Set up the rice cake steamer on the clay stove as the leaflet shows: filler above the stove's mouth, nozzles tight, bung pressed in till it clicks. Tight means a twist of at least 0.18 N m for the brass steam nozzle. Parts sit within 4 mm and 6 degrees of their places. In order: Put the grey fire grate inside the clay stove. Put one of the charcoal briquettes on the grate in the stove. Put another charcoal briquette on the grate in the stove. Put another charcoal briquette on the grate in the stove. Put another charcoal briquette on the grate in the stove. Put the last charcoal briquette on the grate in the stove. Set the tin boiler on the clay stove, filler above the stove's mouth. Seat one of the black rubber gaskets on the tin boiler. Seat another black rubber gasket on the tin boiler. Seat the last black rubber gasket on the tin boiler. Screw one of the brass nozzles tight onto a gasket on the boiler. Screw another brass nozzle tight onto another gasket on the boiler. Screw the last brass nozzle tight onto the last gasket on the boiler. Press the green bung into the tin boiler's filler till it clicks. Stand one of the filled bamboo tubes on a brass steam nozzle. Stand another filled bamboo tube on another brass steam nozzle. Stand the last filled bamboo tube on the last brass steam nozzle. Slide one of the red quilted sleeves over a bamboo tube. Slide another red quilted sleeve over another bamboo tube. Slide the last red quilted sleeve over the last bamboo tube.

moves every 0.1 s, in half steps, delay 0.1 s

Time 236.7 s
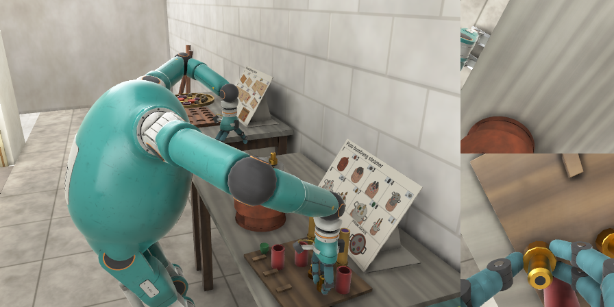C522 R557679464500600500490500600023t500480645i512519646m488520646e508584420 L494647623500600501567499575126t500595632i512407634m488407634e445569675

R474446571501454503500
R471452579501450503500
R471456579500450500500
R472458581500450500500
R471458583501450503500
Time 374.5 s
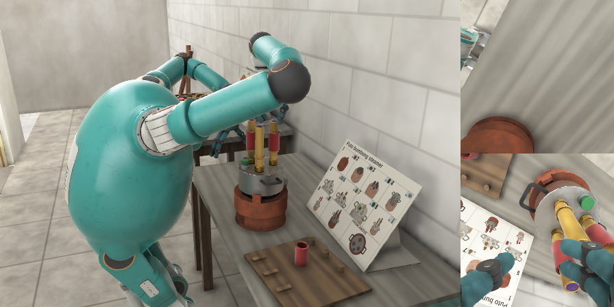C522 R529592545514597521421498562043t500470646i512529647m488529647e530546462 L494647623500600501567500575126t500595632i512407634m488407634e445569675

R538530405498502499500
R540528406498502499500
R539532408498502499500
R538538412498502499500
R536548415
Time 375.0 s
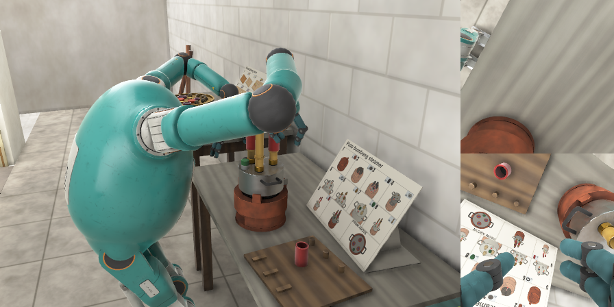C522 R540600520515597520423498564043t500470646i512529647m488529647e519554437 L494647623500600501567500575126t500595632i512407634m488407634e445569675

R534558421500502500500
R527570431
R524582443498504499500
R518592458
R511600474
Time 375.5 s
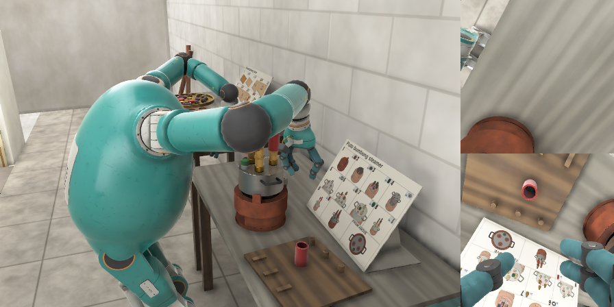C522 R548619501515597520424499565043t500470646i512529647m488529647e506559423 L494647623500600501567500575126t500595632i512407634m488407634e445569675

R505602487501502498500e504514500
R502604494
R500602500501502498500
R498604499
R500600500501504498500
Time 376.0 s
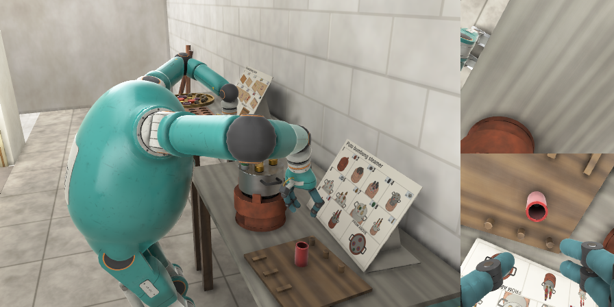C522 R549647498516597519425499566043t500470646i512529647m488529647e508565423 L494647623500600501567499575126t500595632i512407634m488407634e445569675

R500590500
R499574502
R500556500
R500534500
R500514500
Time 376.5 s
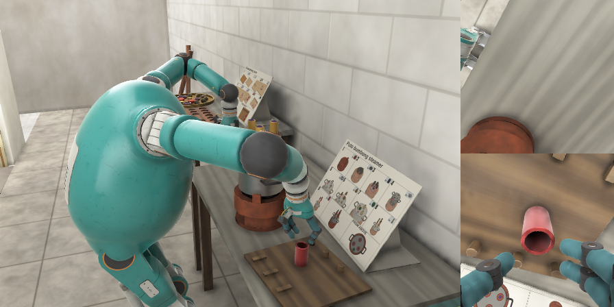C522 R549668498517597519426500567043t500470646i512529647m488529647e515574426 L494647623500600501567499575126t500595632i512407634m488407634e445569675

hold
hold
hold
R500512500500502500500
R501524503
R501530503
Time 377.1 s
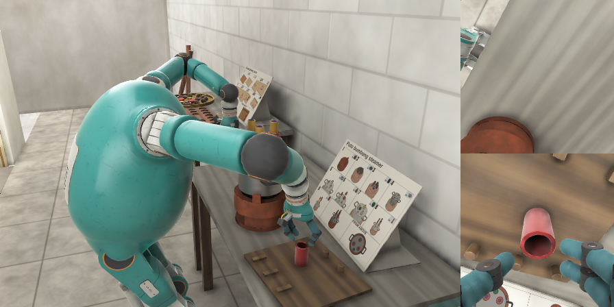C522 R549669498517597519427500568043t500470646i512529647m488529647e515575427 L494647623500600501567499575126t500595632i512407634m488407634e445569675

R500530500498500499500
R500526500
R500520500
R500512500
hold
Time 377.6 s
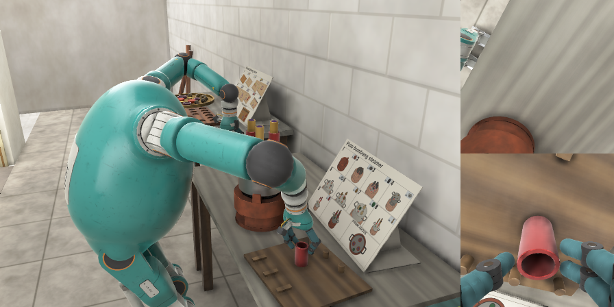C522 R549677499518597518427500568043t500470646i512529647m488529647e518580428 L494647623500600501567500575126t500595632i512407634m488407634e445569675

hold
Rt500505500i500496500m500496500
Ri500495500m500495500
Rt500505500i500495500m500495500
Rt500505500i500495500m500495500
Rt500501500i500495500m500499500
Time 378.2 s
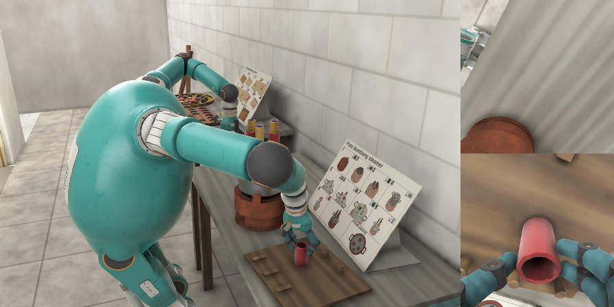C522 R549677499518597518427500568035t500474646i512525647m488525647e518580428 L494647623500600501567500575126t500595632i512407634m488407634e445569675

Rt500502499i500499499m500499499
Rt500506498i500497499m500496499
Rt500510497i500495498m500494498
Rt500510497i500493498m500493498
hold
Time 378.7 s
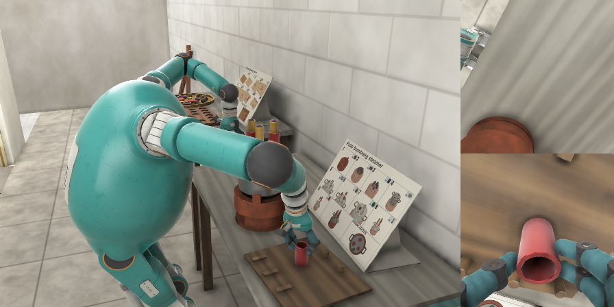C522 R549677499518597518427500568032t500475645i512524647m488525647e518580428 L494647623500600501567500575126t500595632i512407634m488407634e445569675

Rm500493498
hold
hold
R500478500
R500452500
R499428502499500502500
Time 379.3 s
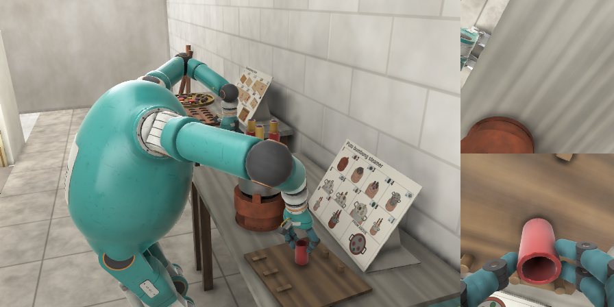C522 R549674499518597519427501568031t500476645i512524646m488524646e517579428 L494647623500600501567500575126t500595632i512407634m488407634e445569675

R500414500
R500400500497498503500
R500396500
R500394500497500503500e476452494
R499394502496500505500e484460497
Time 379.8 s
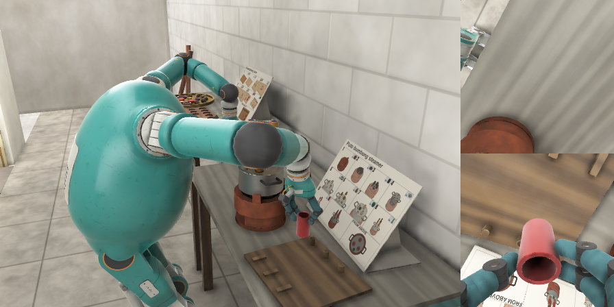C522 R549649499516597517426500568031t500476645i512524646m488524646e511568424 L494647623500600501567500575126t500595632i512407634m488407634e445569675

R499392508
R494398515498500504500
R488400528497500503500
R485404539496500505500
R479410554
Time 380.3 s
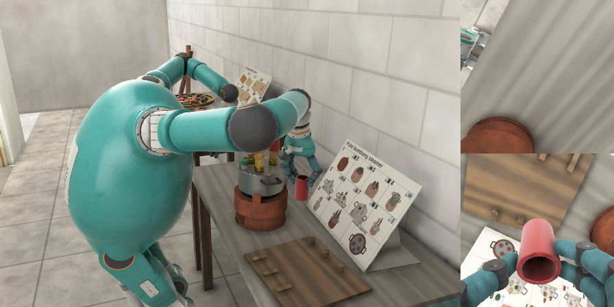C522 R547620503513598514426500568031t500476645i512524646m488524646e509560425 L494647623500600501567500575126t500595632i512407634m488407634e445569675

R474420565497500503500e542472550
R471430573497500503500e548474560
R468436580498500504500e550474571
R466444585498500504500e549472579
R464450589497500503500e546470587
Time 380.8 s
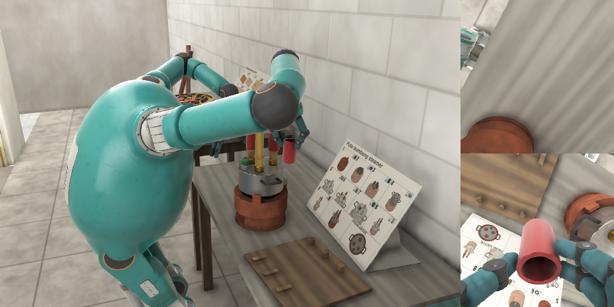C522 R539600522511599512426500568031t500476645i512524646m488524646e521554439 L494647623500600501567499575126t500595632i512407634m488407634e445569675

R463454591497498503500e539468593
R462454590498498504500
R462452590498500504500
R462456588
R466460581499500502500
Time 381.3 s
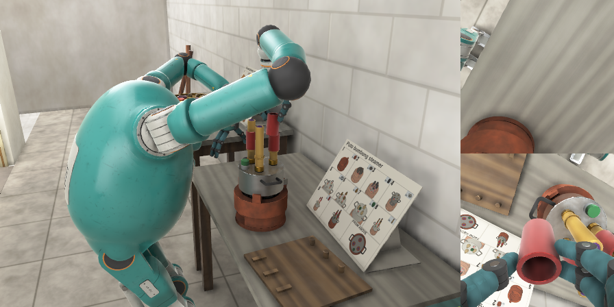C522 R529587546508599509426500567031t500476645i512524646m488524646e530545465 L494647623500600501567499575126t500595632i512407634m488407634e445569675

R471466573499500502500e498472575
R478482556499500502500e496480559
R483498540499500502500e496488544
R491504520e499496523
hold
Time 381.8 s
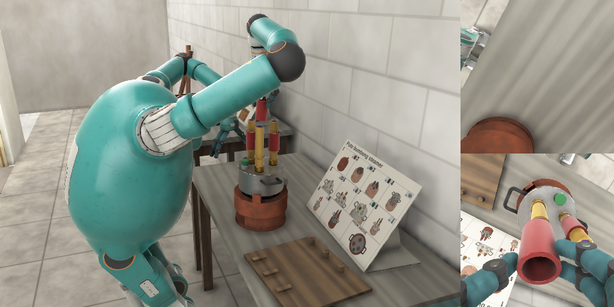C522 R522582562506600507426499567031t500476645i512524646m488524646e531539484 L494648623500600501567500575126t500595632i512407634m488407634e445569675

hold
hold
hold
hold
R500504500
R502508501
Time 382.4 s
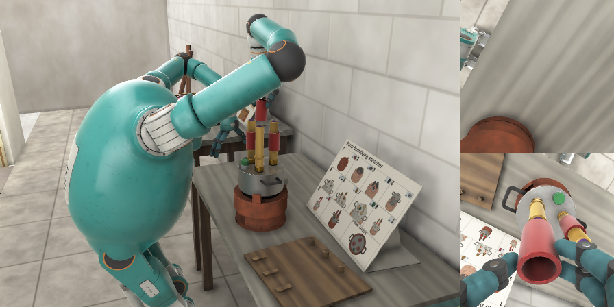C522 R522582562506600508426499567031t500476645i512524646m488524646e531539485 L494647623500600501567500575126t500595632i512407634m488407634e445569675

R501510503
R501510503499498502500
R501512503
R501512503
R501510503
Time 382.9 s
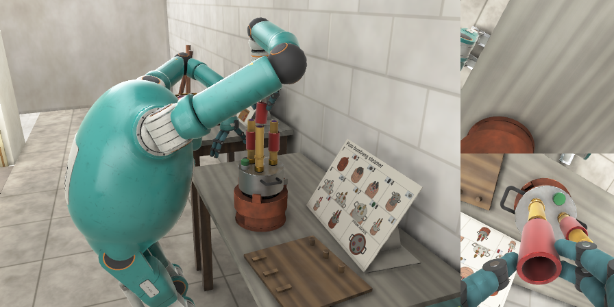C522 R523585563505600507426499567031t500476645i512524646m488524646e531540485 L494647623500600501567500575126t500595632i512407634m488407634e445569675

R500510500
R499510497
R498510495
R496508494
R493508495
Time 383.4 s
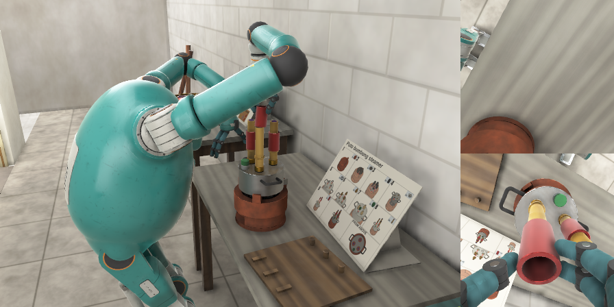C522 R522588562505600508426499567031t500476645i512524646m488524646e532541485 L494647623500600501567500575126t500595632i512407634m488407634e445569675

R493508495502500496500
R494510493505500493500
R496510494508500492500
R495510496509502493500
R497512497509500493500
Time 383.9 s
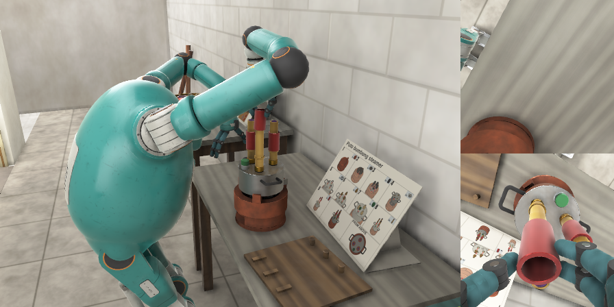C522 R521590561510599512426500567031t500476645i512524646m488524646e532542482 L494647623500600501567500575126t500595632i512407634m488407634e445569675

R497510497508500492500
hold
hold
R500518500503500499500
R498536499503500497500
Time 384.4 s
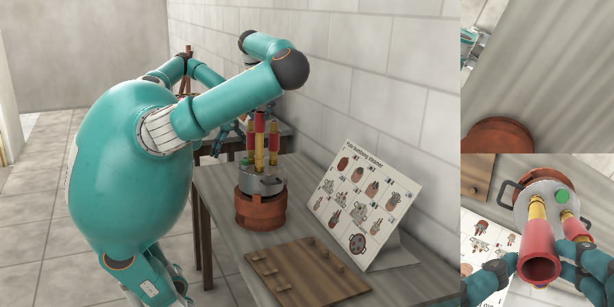C522 R521592560514598516426499567031t500476645i512524646m488524646e532542479 L494647623500600501567500575126t500595632i512407634m488407634e445569675

R499548497
R498552499501500498500e506514501
R500556500
R500552500
R500548500
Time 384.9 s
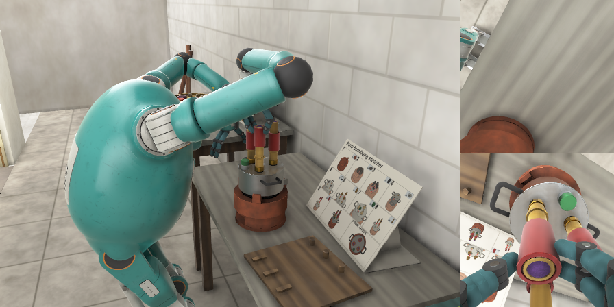C522 R521606560516597517426500567031t500476645i512524646m488524646e534547478 L494647623500600501567499575126t500595632i512407634m488407634e445569675

R499538502
R500528500
R500520500
hold
hold
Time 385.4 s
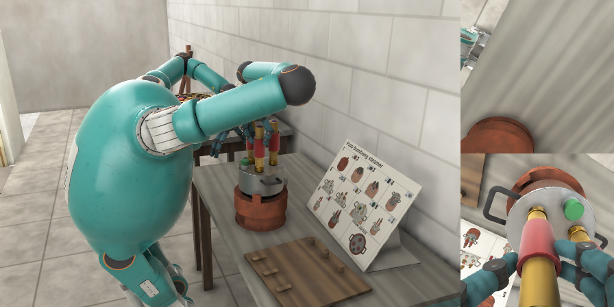C522 R521614560516597518426500567031t500476645i512524646m488524646e536552479 L494647623500600501567500575126t500595632i512407634m488407634e445569675

hold
R499502497
R499500497
R499500497
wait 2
Rt500506498i500495498m500495499
Rt500502500i500498500m500498500
Rt500499500i500501500m500501500
Rt500498500i500502500m500502500
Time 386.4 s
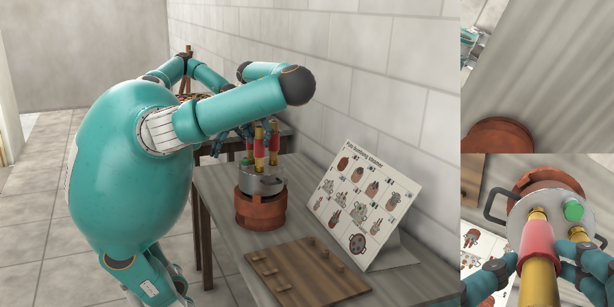C522 R520614560516597517426500567034t500474646i512525646m488525646e536552479 L494647623500600501567500575126t500595632i512407634m488407634e445569675

Rt500498500i500503500m500503500
hold
R500498500
R500480500t500499500
R500460500
R500440500t500499500
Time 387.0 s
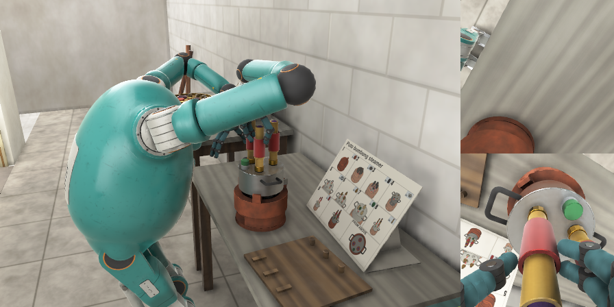C522 R520611560516597518426500567038t500473645i512527646m488527646e536551479 L494647623500600501567500575126t500595632i512407634m488407634e445569675

R498426499t500495500i500504500m500504500e483460495
R490418493497500503500t500487500i500513500m500512500
R478416486492500508500t500485500i500515500m500515500
R459426474486500512500i500512500
R443446465483500514500t500494500
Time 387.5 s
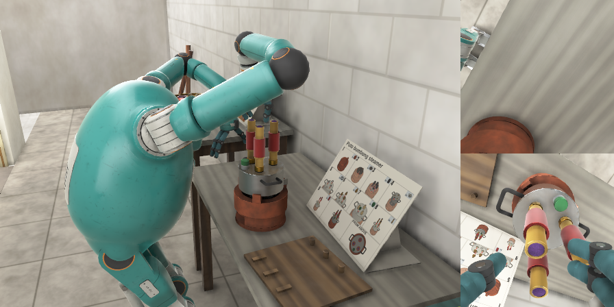C522 R517590557512598514426499567062t500460646i512539646m488539647e532542477 L494647623500600501567499575126t500595632i512407634m488407634e445569675

R440464463484500513500
R445478466486500512500e487478501
R457492473489500511500
R471504481490500509500
R485508489
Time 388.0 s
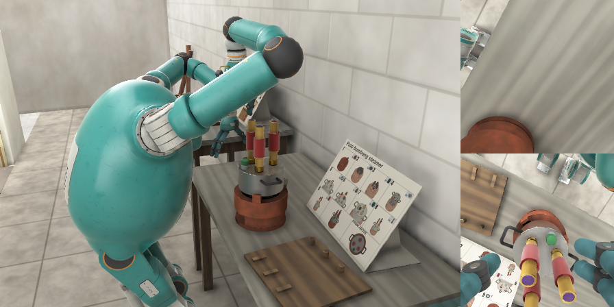C522 R502584549502600502426500567070t500456646i512542646m488543646e528535478 L494647623500600501567499575126t500595632i512407634m488407634e445569675

hold
hold
hold
hold
hold
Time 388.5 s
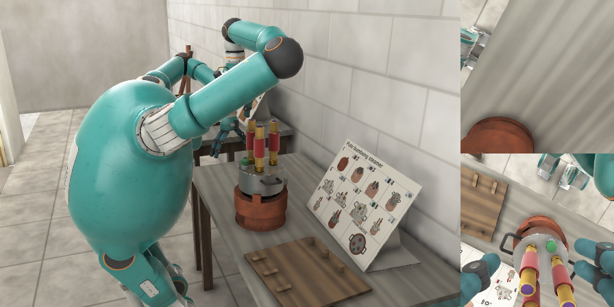C522 R501584548500600500426500567070t500456646i512542646m488543646e528536478 L494647623500600501567500575126t500595632i512407634m488407634e445569675

hold
hold
hold
hold
hold
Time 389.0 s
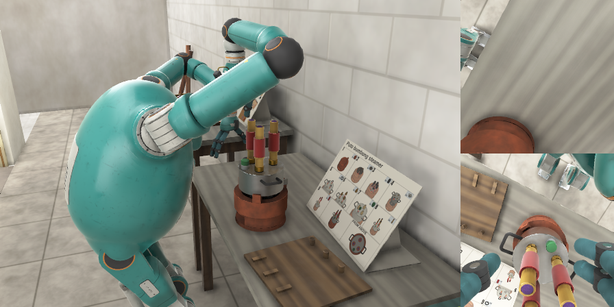C522 R501584548500600500426500567070t500456646i512542646m488543646e528536478 L494647623500600501567500575126t500595632i512407634m488407634e445569675

done
